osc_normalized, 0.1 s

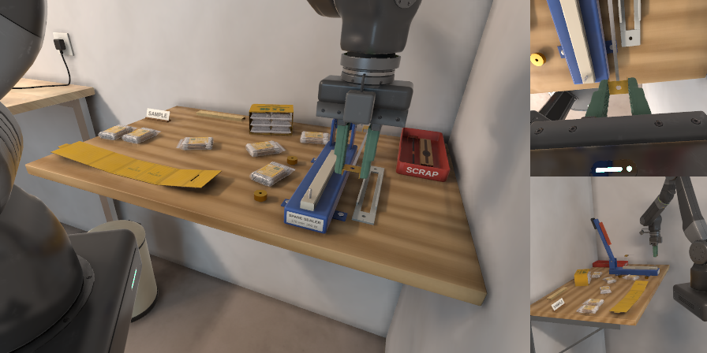R 495 80 114, 0 -1 -100, 82 -58 0, 25. Base. Camera 291 -281 309, 18 86 -47, 98 -20 1

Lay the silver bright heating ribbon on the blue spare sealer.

[-0.077, 0.042, -0.045, 0.000, 0.000, 0.000, 0.65, 0.000, 0.000, 0.000]
